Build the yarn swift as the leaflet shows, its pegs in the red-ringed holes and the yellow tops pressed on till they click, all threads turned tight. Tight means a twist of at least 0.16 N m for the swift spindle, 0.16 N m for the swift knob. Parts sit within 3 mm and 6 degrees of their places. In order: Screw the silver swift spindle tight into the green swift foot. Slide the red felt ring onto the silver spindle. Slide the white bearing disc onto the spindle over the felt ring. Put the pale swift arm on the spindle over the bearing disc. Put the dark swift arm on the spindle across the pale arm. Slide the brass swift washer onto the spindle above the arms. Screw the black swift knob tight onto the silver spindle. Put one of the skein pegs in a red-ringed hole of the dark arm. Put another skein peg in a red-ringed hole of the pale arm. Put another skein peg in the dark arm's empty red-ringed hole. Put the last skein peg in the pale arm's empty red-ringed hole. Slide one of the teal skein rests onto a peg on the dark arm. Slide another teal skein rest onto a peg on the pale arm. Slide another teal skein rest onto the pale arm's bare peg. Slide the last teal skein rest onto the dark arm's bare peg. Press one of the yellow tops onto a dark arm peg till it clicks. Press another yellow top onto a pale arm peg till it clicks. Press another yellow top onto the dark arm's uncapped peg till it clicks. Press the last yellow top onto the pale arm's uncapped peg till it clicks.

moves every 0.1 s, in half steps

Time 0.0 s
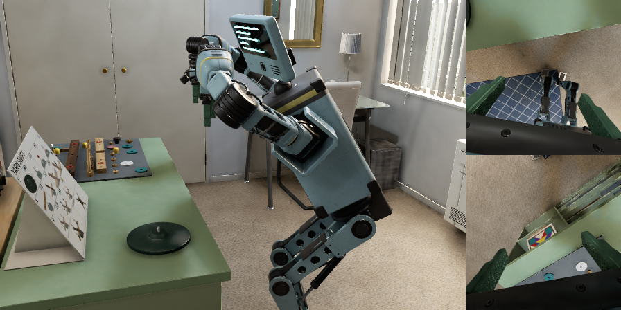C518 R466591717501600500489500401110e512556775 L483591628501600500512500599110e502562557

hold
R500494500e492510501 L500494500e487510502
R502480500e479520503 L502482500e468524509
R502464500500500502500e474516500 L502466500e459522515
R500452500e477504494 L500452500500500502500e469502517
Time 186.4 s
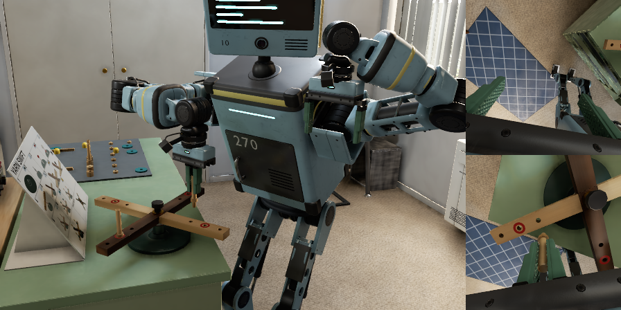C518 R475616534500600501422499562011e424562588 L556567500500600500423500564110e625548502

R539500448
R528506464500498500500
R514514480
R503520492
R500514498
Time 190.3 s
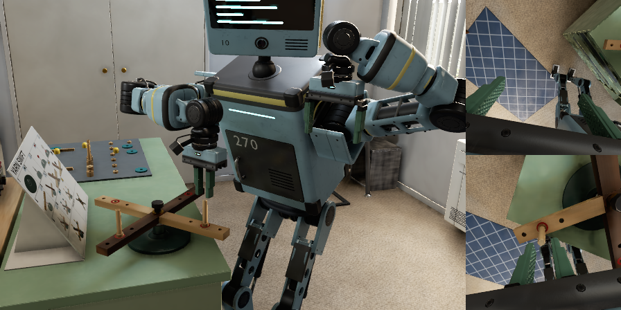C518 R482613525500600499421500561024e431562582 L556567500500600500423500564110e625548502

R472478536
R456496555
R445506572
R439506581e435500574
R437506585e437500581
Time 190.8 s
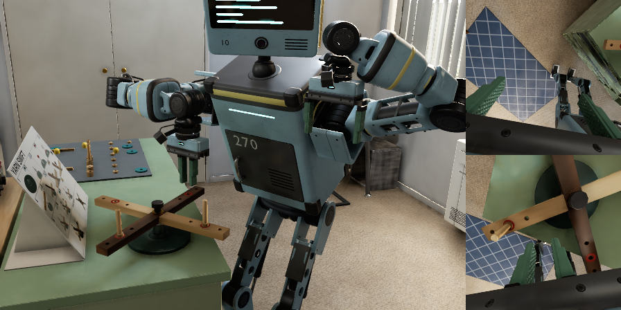C518 R470612540500600499421500561024e417561596 L556567500500600500423500564110e625548502

R436506586e440504587
R434510586e446510592
R435506584e453510595
R434508586e458512602
R436508586e466512606
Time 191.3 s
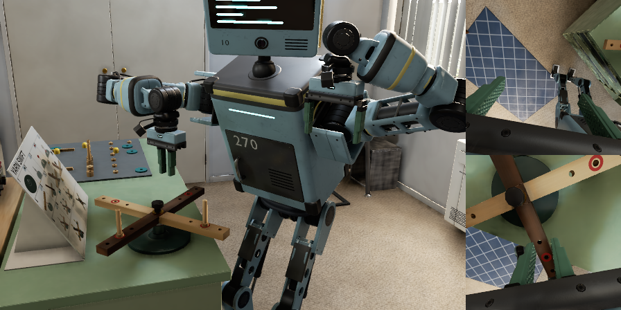C518 R453614563500600499421501561024e403563622 L556567500500600500423500564110e625548502

R434506586502500500500e472510613
R435506584
R437508585
R437508585
R434506586
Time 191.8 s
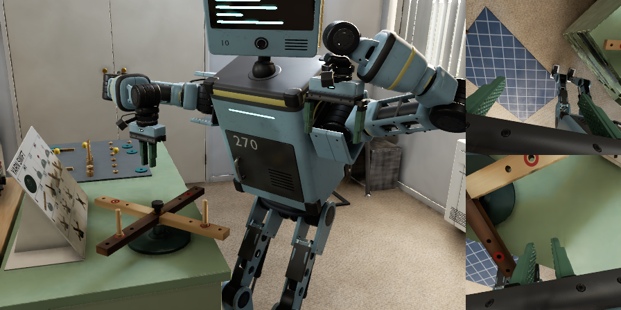C518 R436616586500600499421500561024e399567654 L556567500500600500423499564110e625548502

R435506584
R437506585
R437508585
R434508586
R434506586
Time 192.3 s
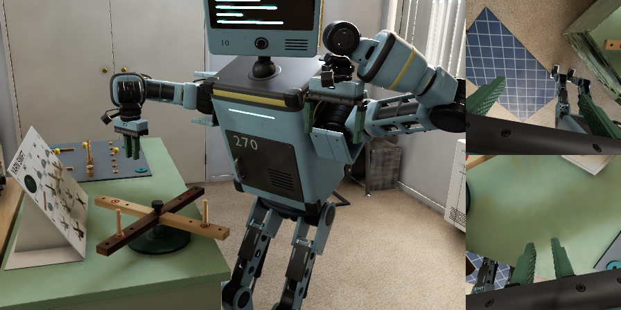C518 R417618612500600499420501561024e408572685 L556567500500600500423499564110e625548502

R435506584
R437506585
R437508585e553512568
R435506584502500502500e551512557
R435506584e548514549
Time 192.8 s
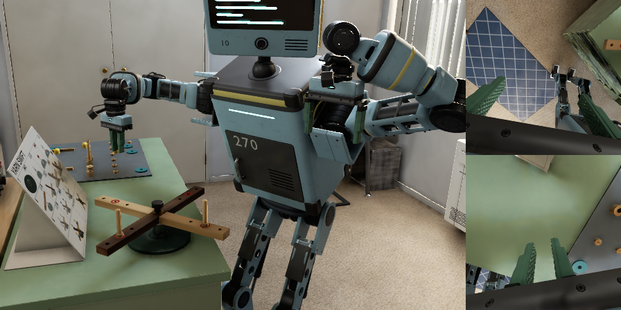C518 R400619634500600499420500561024e423575706 L556567500500600500423500564110e625548502

R434506586
R436508586
R437506585
R437508585e525506519
R434508586e522508516
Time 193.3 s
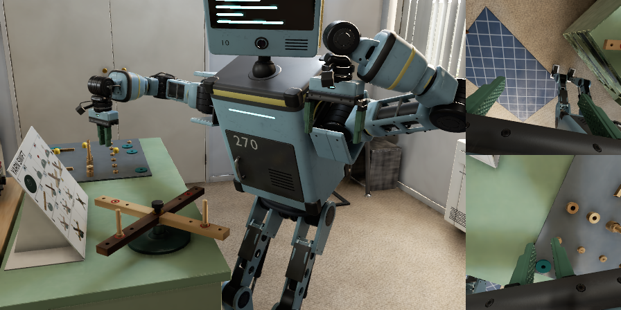C518 R383622658500600499420500561024e433577715 L556567500500600500423500564110e625548502

R435506584e513504508
R437506585e507500505
R437506585
R435506584
R440510579e489498492
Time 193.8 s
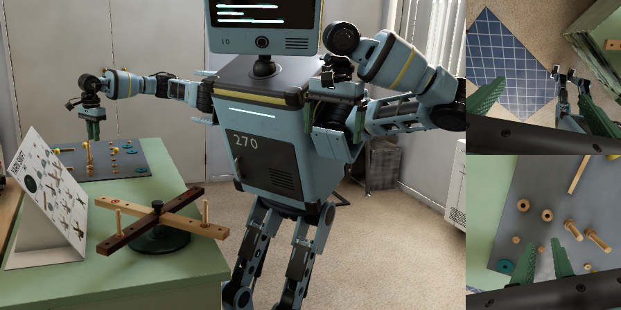C518 R366623681500600499421501561024e435576716 L556567500500600500423500564110e625548502

R446506568e486500489
R459508552e484500489
R472510536e487500492
R485516518e491504494
R493520507502500500500e496502497
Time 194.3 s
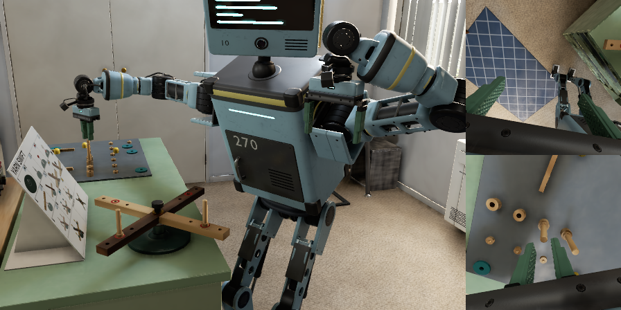C518 R358627691500600500420500561024e432577714 L556567500500600500423500564110e625548502

R498514500
hold
hold
hold
R500512500
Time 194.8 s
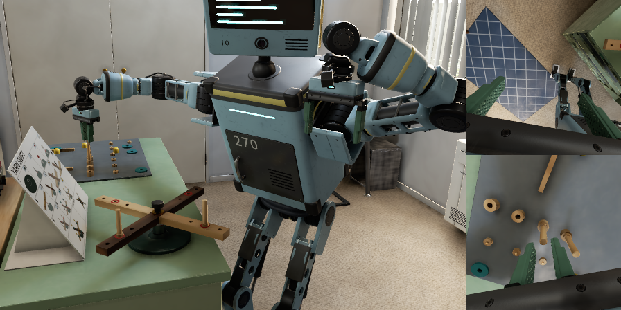C518 R358628691500600500420500561024e432577714 L556567500500600500423500564110e625548502

R500526500
R500538500
R500546500
R500546500
R500542500
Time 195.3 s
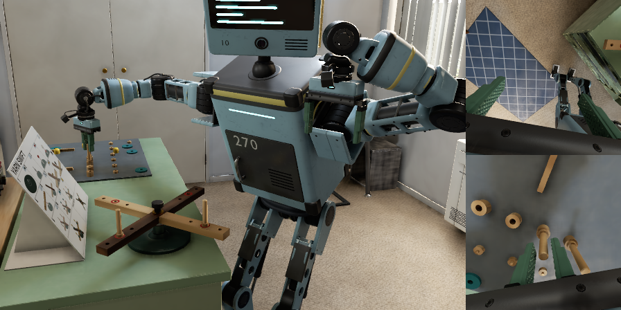C518 R358639691500600500420500561024e432577713 L556567500500600500423500564110e625548502

R500532500
R500520500500500500476
R500510500
hold
hold
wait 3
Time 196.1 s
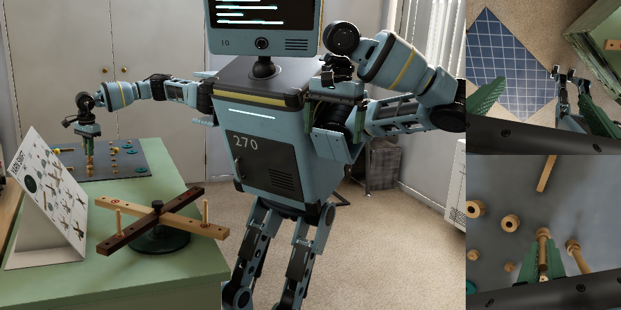C518 R358643691500600500420500561011e431577713 L556567500500600500423500564110e625548502

R500496500e504508503
R500486500
R498474500
R500466498
R502454490
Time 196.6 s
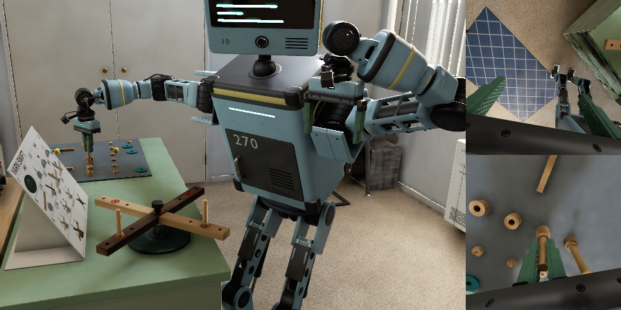C518 R358639691500600500420500561011e432577713 L556567500500600500423500564110e625548502

R505450481
R512464455500498500500
R518482432
R523490411500498500500e488504490
R530490398500496500500e482502485
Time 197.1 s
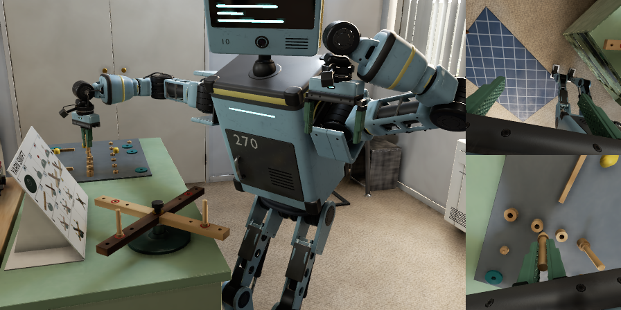C518 R361630680500600500420499560011e430576712 L556567500500600500423500564110e625548502

R534490394e479498482
R538488397498498498500e475498479
R542488398498496500500
R546490400
R551492403500496500500
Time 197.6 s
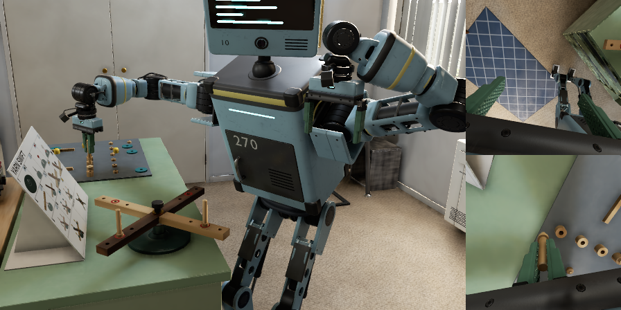C518 R372627650499600500418499557011e424576707 L556567500500600500423500564110e625548502

R555488404498496498500
R557488406
R560490409500496500500
R566490412500496500500
R571488415498496500500
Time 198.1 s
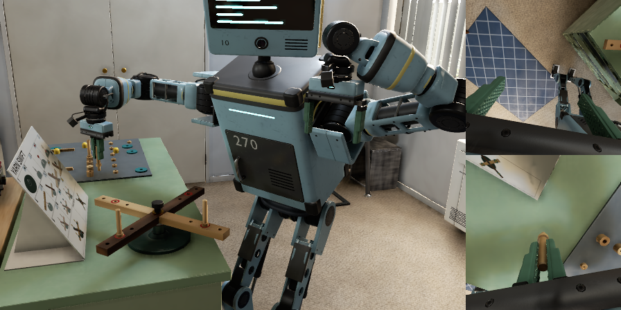C518 R388624625499600500416499554011e415574696 L556567500500600500423500564110e625548502

R575488419
R578488422500496498500
R582488427500496498500e464488437
R585490429500496500500e467482433
R588488434498496500500
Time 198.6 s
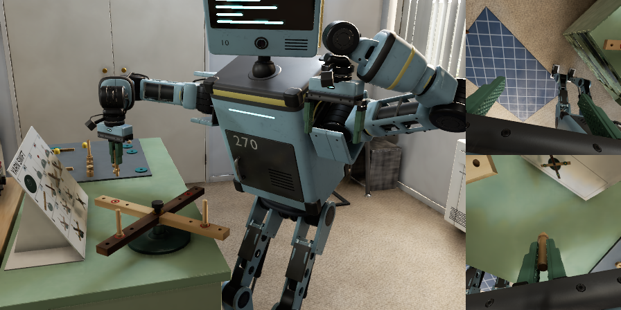C518 R409621604499600500414499552011e406571681 L556567500500600500423500564110e625548502

R590490438
R591488441500496498500
R597490446500496498500
R598490450e486478404
R599490454500498500500e491476399
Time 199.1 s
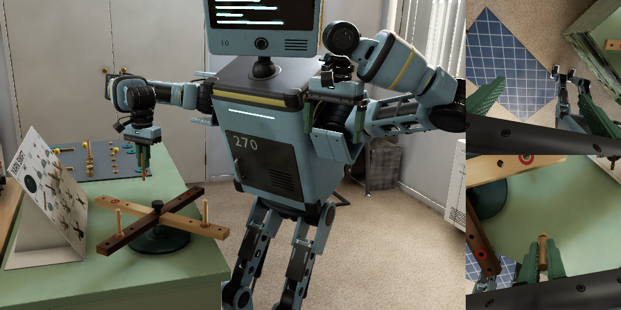C518 R434618589500600500413499549011e399567657 L556567500500600500423500564110e625548502

R601490456500496500500e496476396
R602492461500496498500e507476390
R599490466498496498500e516478393
R590490471
R572498480500498498500
